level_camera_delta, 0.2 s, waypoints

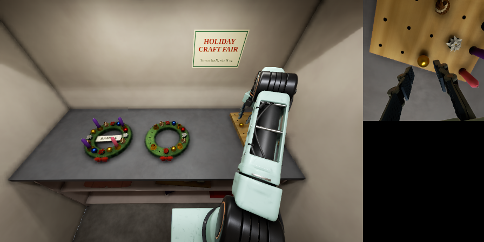R 413 615 623, 0 100 0, 60 0 -80, 46. Base. Camera 726, 0 72 70, 100 0 0

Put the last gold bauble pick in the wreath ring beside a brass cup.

R503527501 B500500500
